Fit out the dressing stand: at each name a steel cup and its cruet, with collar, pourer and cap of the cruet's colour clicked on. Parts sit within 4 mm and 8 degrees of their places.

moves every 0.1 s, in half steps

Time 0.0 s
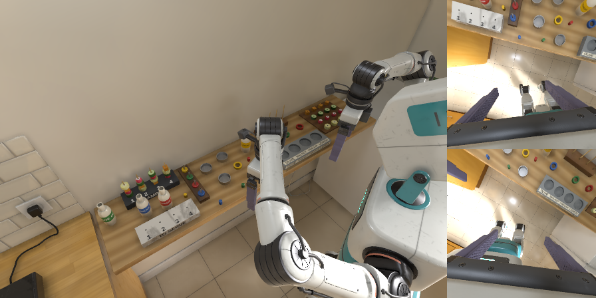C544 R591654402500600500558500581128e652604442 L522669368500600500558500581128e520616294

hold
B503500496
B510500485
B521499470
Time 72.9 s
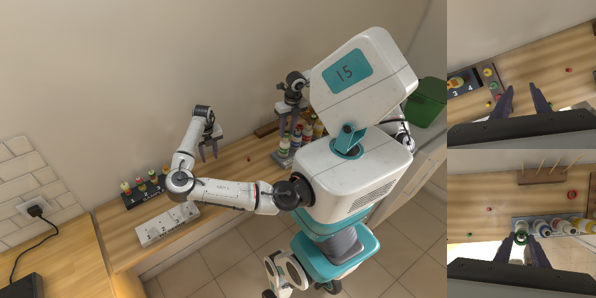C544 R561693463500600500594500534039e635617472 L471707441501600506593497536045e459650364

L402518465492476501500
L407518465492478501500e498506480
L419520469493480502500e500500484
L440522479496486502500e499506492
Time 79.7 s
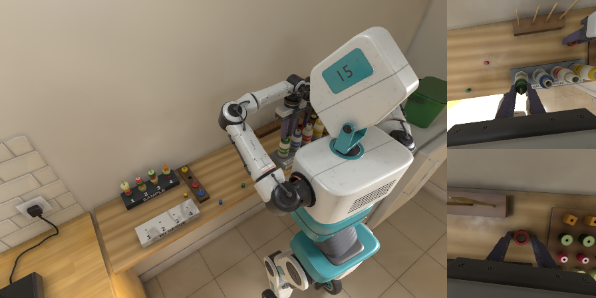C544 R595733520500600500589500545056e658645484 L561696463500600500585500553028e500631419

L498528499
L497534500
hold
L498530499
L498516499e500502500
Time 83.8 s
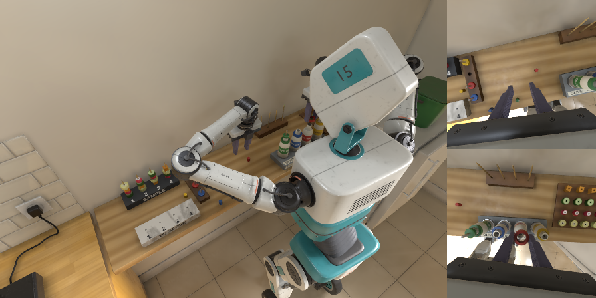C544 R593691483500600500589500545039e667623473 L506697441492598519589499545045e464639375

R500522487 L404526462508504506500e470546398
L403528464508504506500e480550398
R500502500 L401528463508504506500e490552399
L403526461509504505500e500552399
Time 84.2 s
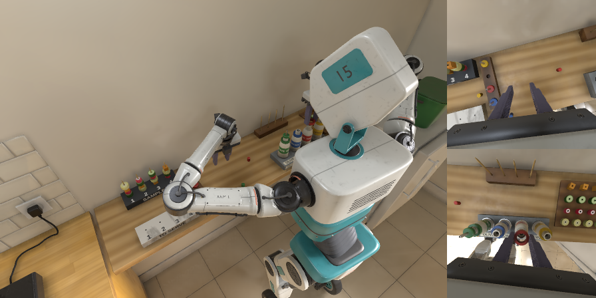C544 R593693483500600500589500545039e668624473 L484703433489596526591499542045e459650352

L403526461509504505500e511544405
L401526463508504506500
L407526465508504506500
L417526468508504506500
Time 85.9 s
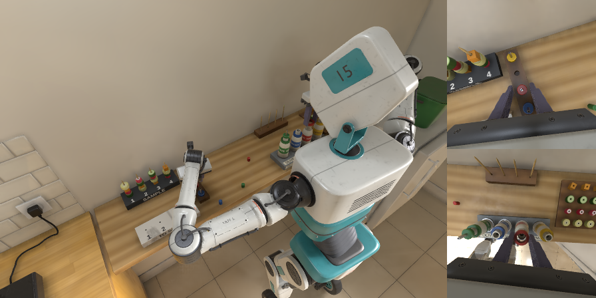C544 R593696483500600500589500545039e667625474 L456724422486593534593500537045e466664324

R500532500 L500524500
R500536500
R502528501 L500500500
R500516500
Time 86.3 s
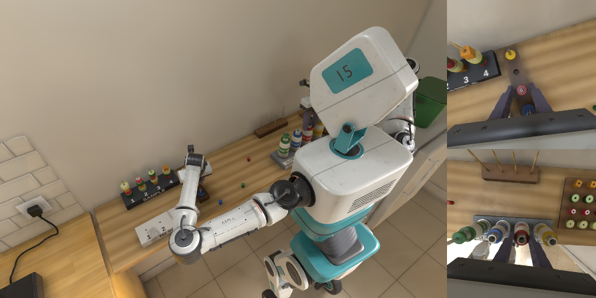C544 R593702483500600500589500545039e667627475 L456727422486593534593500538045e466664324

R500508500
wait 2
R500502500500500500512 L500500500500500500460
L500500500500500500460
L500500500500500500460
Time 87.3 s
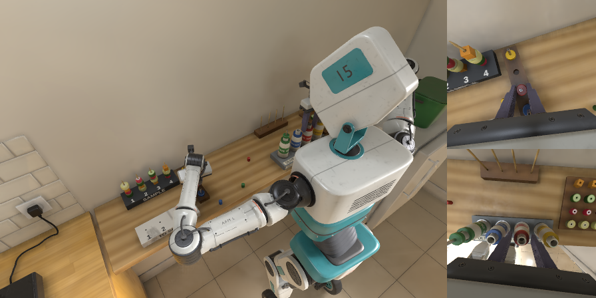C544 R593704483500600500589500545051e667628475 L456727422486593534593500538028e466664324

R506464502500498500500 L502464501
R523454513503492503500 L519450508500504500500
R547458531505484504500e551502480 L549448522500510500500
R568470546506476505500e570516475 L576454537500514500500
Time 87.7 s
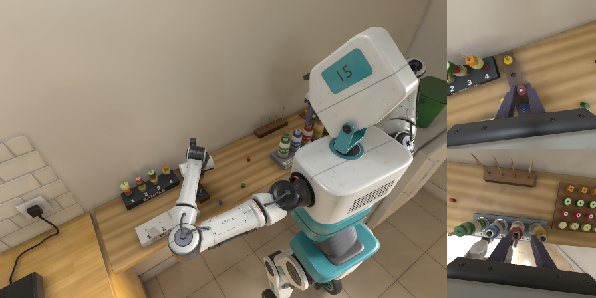C544 R598695486498600502586501551051e674627472 L461717425487593535594500534028e465663326

R579486555509472505500e580536475 L589462543500518500500
R582498555511472506500e579546474 L594466544500520500500
R576502550509474505500e568540471 L596466543500520500500
R561504540507480504500 L596466543501518498500e487460575
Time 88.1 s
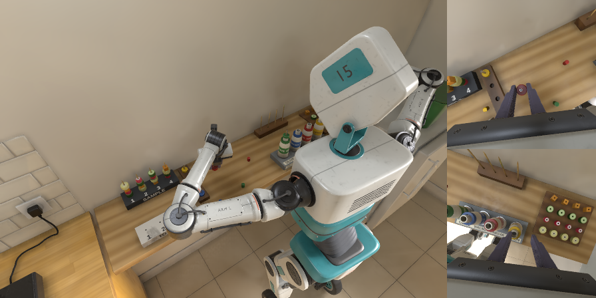C544 R616693498492599507573501568051e691636466 L482709434491593536598501520028e460657341

R541502529506486502500 L595468542500518497500
R524500518504490501500 L594466544501520498500
R509500508 L595468545501520498500
L596466543500520500500e511454590
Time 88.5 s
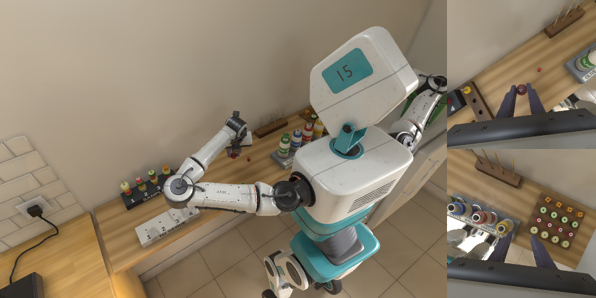C544 R622693502489599510568500574051e696640464 L503702444497593537600501506028e460648360

R500500500 L595466542500520500500e520452589
L594466544501520498500e528456585
L595466545500520497500e534460585
L594466544501520498500e541464583
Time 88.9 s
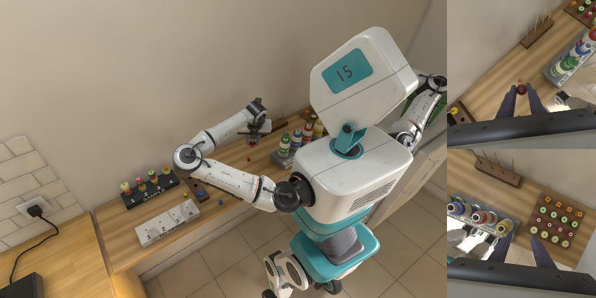C544 R622693502490599510568499574051e696640464 L525694454503593537600500491028e466637380

L595466542501520498500e547468581
L595466542501518498500e553468575
L595466542501518498500e558470571
L595466542501520498500e560476568
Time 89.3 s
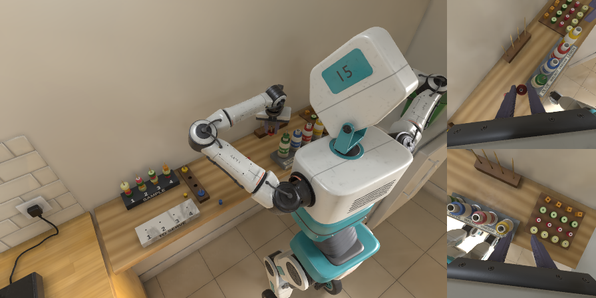C544 R622693502490599510568499574051e695640464 L546686463508593536597500477028e478630398

L595470542501520498500e566480565
L595480545501520498500e568488562
L598496545503520500500e571496561
L599506543503520500500e574504558
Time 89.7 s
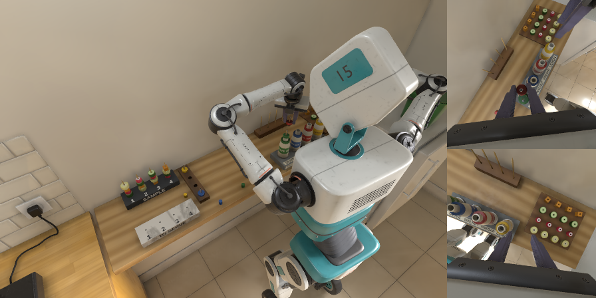C544 R622693502490599510568499574051e696640464 L568682473514593534592500462028e494627412

L598510545501520498500e578508554
L592512542501518498500
L583516538501516498500
L560522528501514498500
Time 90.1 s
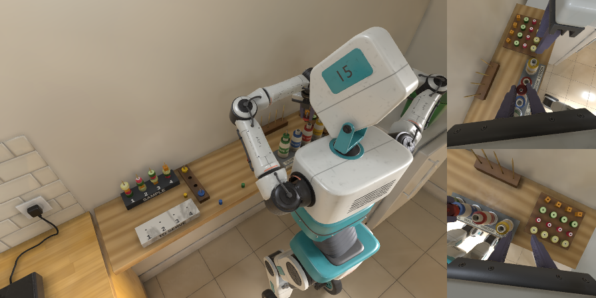C544 R622693502490599510568500574051e695640464 L589685482519593531586500449028e511629423

L533528517
L512522507503502500500
hold
L498502499
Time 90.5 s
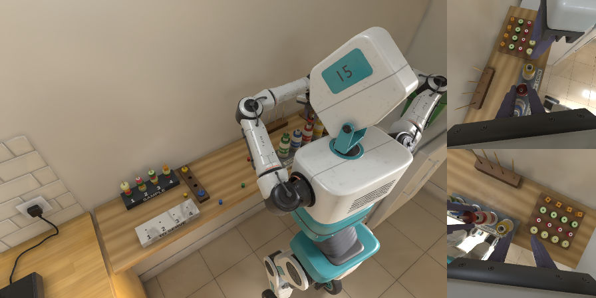C544 R622693502490599510568500574051e695640464 L594689484520593532584500446028e515632426

hold
hold
hold
L498506499
L498512499
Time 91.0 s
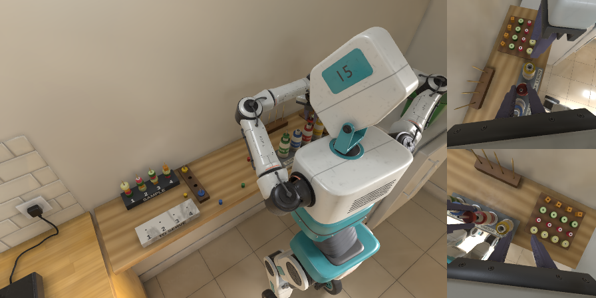C544 R622693502490599510568500574051e696640464 L593690484520593532584500446028e514632426

L498518499
L500520500
L500520500
L500520500
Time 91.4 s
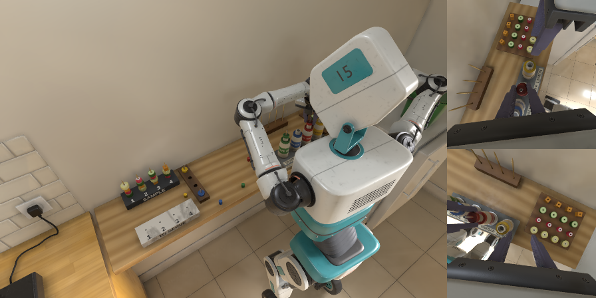C544 R622693502490599510568500574051e696640464 L593695484520593532584500446028e514634426

L498522499497500500500
L498522499496500502500
L498528499495500503500
L497534497
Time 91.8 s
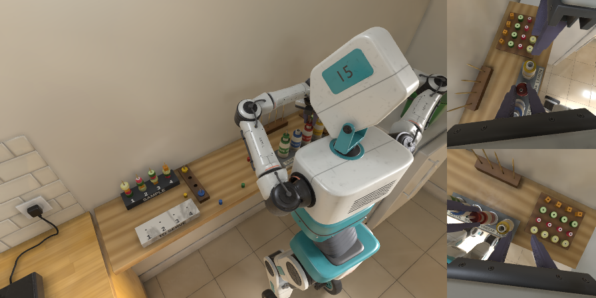C544 R622693502490599510568499574051e696640464 L593695484520593531584500446028e514634427

L497536497
L497532497
L498516499497500503500
L498502499499500502500
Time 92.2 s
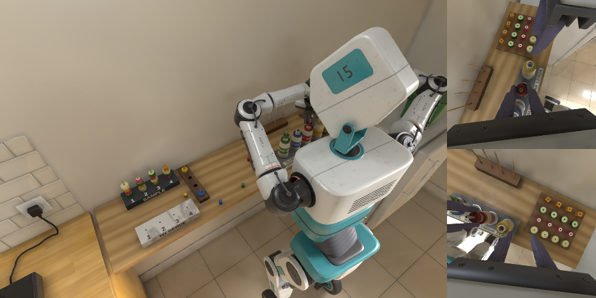C544 R622694502490599510568500574051e696640464 L593695484520593532584500446028e513634427

L500492500
L500484500
L500484500
hold
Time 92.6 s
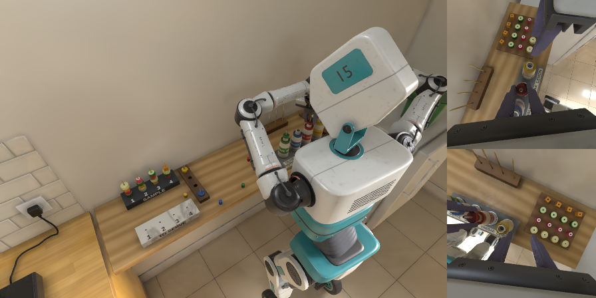C544 R622693502490599510568500574051e695640464 L593693484520593531584500446028e514634426

hold
hold
hold
L501504498
L504510498
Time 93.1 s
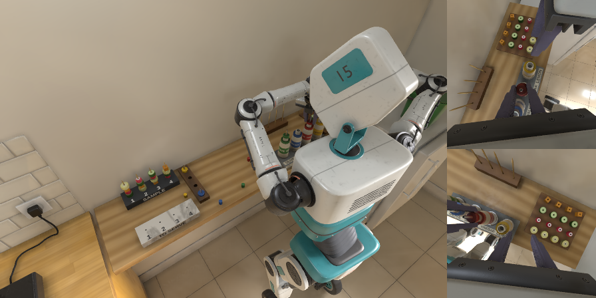C544 R622693502490599510568500574051e696640464 L593693484520593531584500446028e514634426

L504512498
L501510498
L501506498
hold
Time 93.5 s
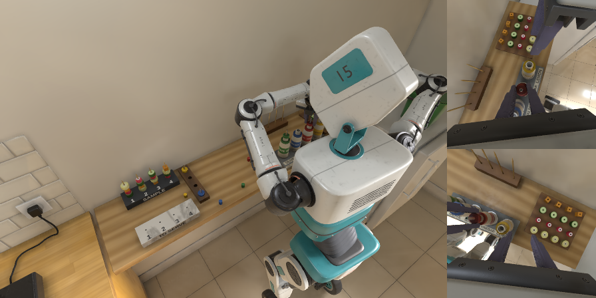C544 R622693502490599510568500574051e696640464 L594695484520593531584500446028e514634427

hold
R500502500500500500483 L500504500500502500517
hold
R500500500
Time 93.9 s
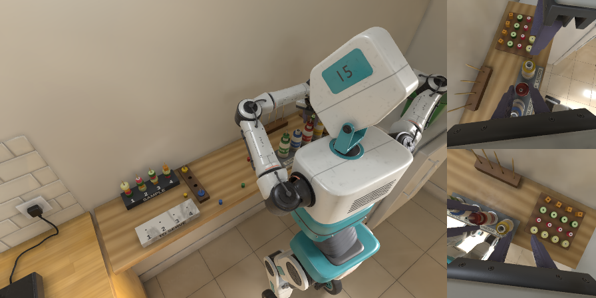C544 R622694502490599510568500574051e696640464 L594696484520593531584500446045e514634427

hold
hold
hold
L497488497500498500500
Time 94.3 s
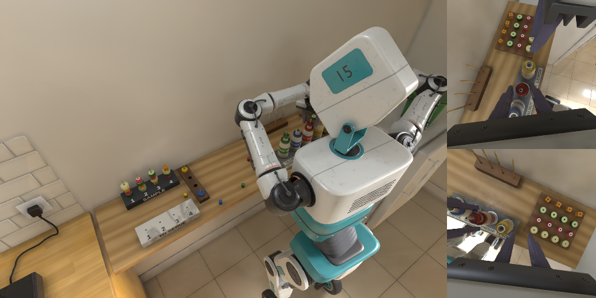C544 R622694502490599510568500574034e696640464 L594696484520593531584500446045e514635427

L491468495
R486498499 L472458484497494500500
R461496494 L445460470494490501500e456474472
R435494488 L421472458493486499500e438476462
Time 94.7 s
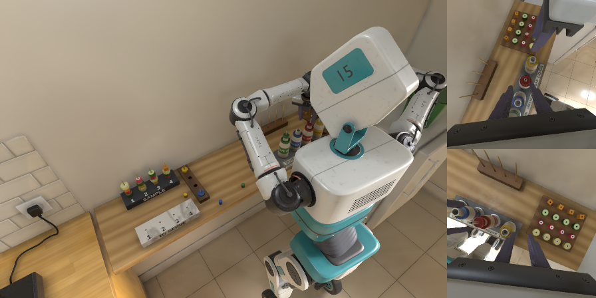C544 R616693501490599510568500574034e693638465 L585687479518594530587499451045e509630423

R410492483 L411484450492482501500
R397494477 L407492446490482502500
R394500475e416460529 L407492449492484501500
R395510473e414466525 L407494449492482501500
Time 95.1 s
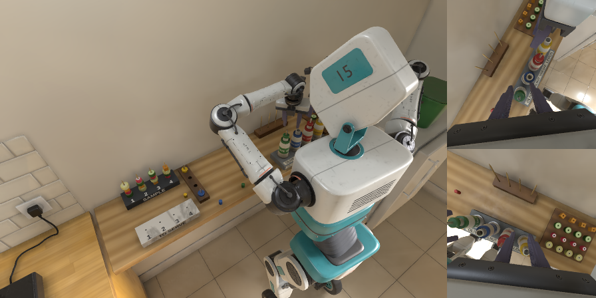C544 R593692496490599510568499574034e676629472 L564685467514595527593497463045e492628412

R401526470e413480524 L407500446490482502500
R402536468e413490521 L408510448490484502500
R402538468e408494517 L410520449490484502500
R403536467e409498513 L411526450490482502500
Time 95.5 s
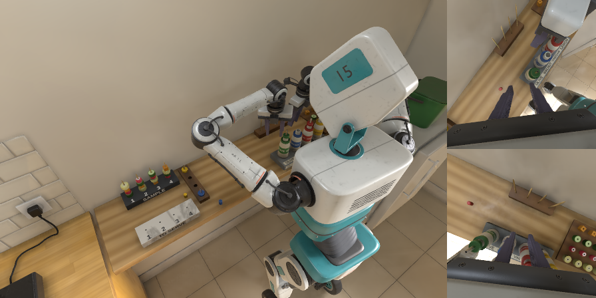C544 R571700489491599510568499573034e655626477 L544688456510597523597496476045e478631399

R404536462e406502508 L410528449490482502500
R405538458e405506502 L410528449490482502500
R406538456e404510496 L410526449490484502500
R406538456e405514489 L411526450492484501500
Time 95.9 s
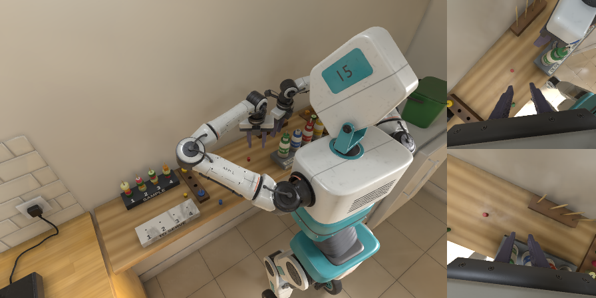C544 R550709479491599510568499573034e633627478 L524694444506598517599495490045e467637383

R409538453e406518485 L411528450492482501500
R410538452e408522479 L413528449492482504500
R411536450e409524472 L413526449492484504500
R417536450e416528470 L411526450490484502500
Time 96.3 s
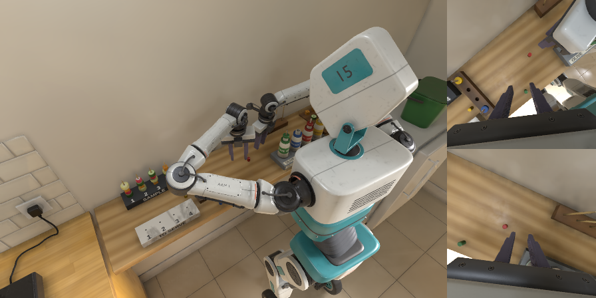C544 R530717468491599510568499573034e611632472 L504700433504599512600496503045e461644365

R425534453e426528467 L410526449490482502500
R444534464e445526473 L410526449493482502500
R470532480e469520485 L413528449493484502500
R488524493 L411526450490484502500
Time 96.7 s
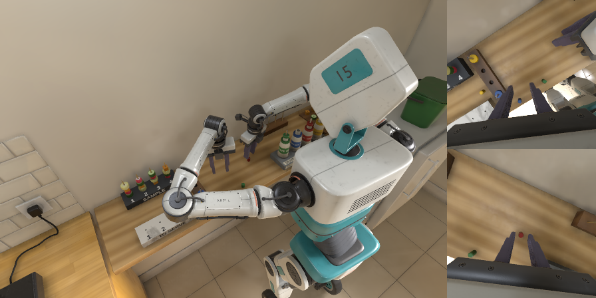C544 R520724461491599510568499574034e598638467 L484706421502600506599497516045e459652348

R496510499499500502500 L411526450490482502500
L417526452492484504500
L428526459493486502500
L447526469496490502500
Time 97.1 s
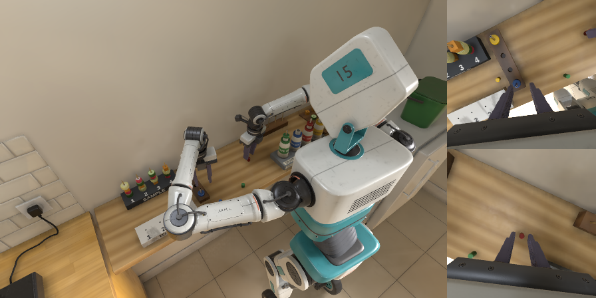C544 R519725461490599509568500573034e598638467 L467712411501600501596499528045e461658338

L470528483497494503500
L487522494
hold
L502502501500500500500
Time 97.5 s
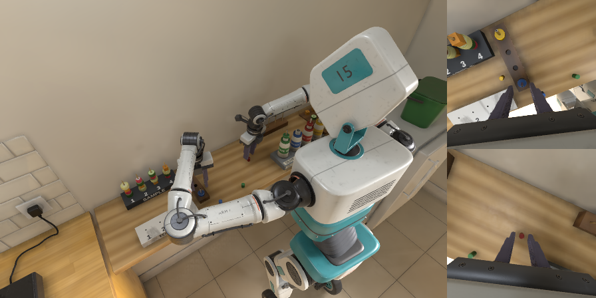C544 R519725462490599509568500573034e598638467 L464716410500600500596500530045e461660335

L502500501
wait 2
R500516500 L502528501
R502532501 L503556503
R500534503 L503558500
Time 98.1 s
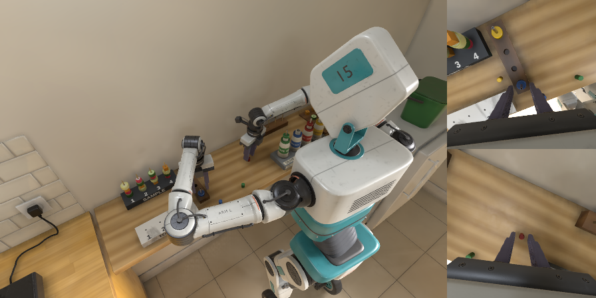C544 R519729462490599509568500573034e597640467 L464722410500600500596500529045e461660335

R499526502 L500544500
R501514498 L500524500
hold
L500500500
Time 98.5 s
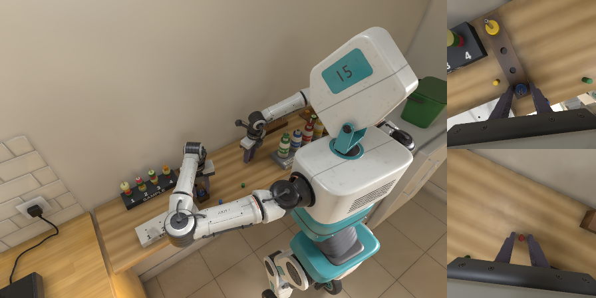C544 R520732462490599509568500573034e597642467 L465728410500600500596500530045e462661335

R499500502
hold
R500500500500500500465 L500500500500500500460
L500500500500500500460
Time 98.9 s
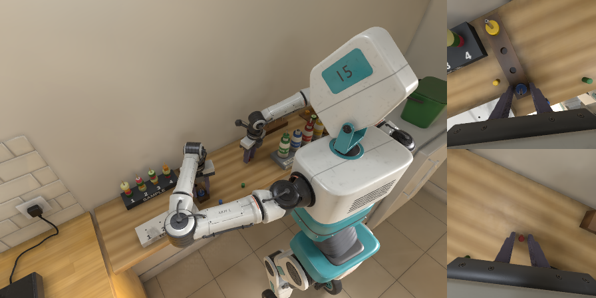C544 R519732462490599509568500573033e597642467 L465728410500600500596500530045e462661335

L500500500500500500460
hold
L500500500500500500460
hold
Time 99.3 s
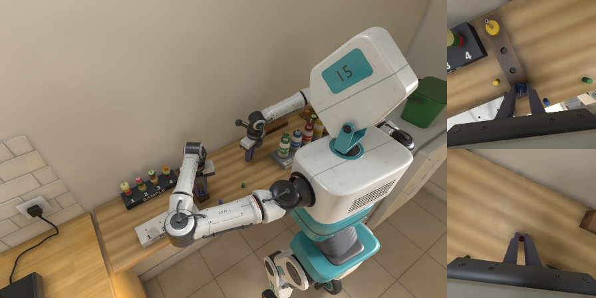C544 R519732462490599509568500573015e597642467 L464728410500600500596500530028e462661335

R500496500 L500496500
R506478502 L500476500
R516458503 L506456502
R539444509 L534450510
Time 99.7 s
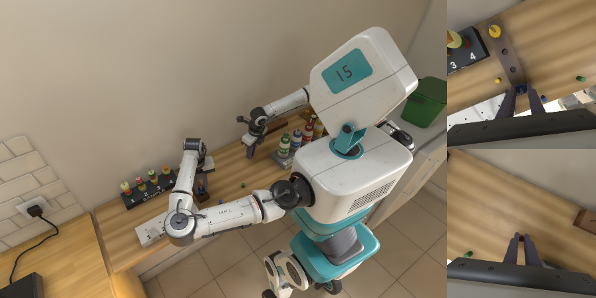C544 R522726462490599510568500574015e599639468 L466721411500600501595500530028e462661335

R561436517 L563452521e493478536
R573432521 L584458530e490468546
R576432521 L593462532e490470556
R574432520 L594466531e494470567
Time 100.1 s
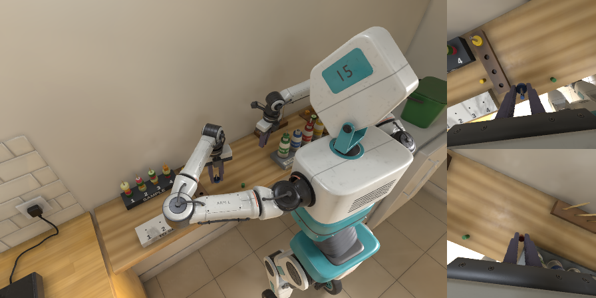C544 R538710467489599510568500573015e615628473 L485712417499600500596501530028e460655345

R575430523 L597468531e497466573
R576432521 L595466532e503460578
R576432521 L595466532e509454580
R580438522 L595466532
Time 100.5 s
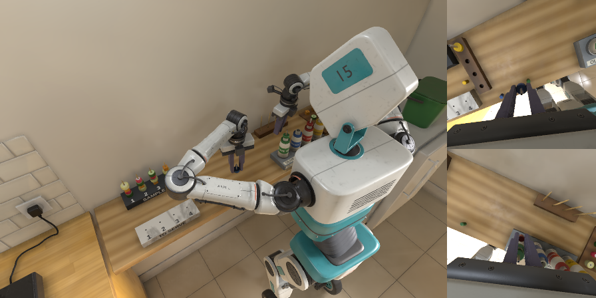C544 R555695472489599510568500573015e634621475 L506705424499600500596501530028e460646362

R583444525e586482496 L595466532
R588450526e587488492 L594466534
R591454525e589498490 L594466534
R591454525e585504488 L595466532
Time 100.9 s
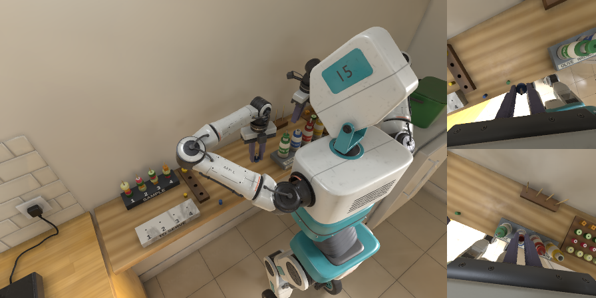C544 R575684478489599510568500574015e655619473 L527697431499600500596501530028e467635382

R588458526e580508485 L594464531
R580476522e571514486 L594466531
R569498520 L593468532
R545516514 L584470530
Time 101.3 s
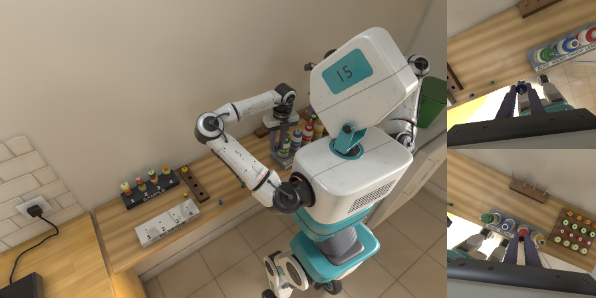C544 R591680482489599509568500574015e672623470 L548689438499600500596501530028e481626399

R521524507 L573472524
R506516502 L554480519e545478530
L535488514e530484517
L518494507
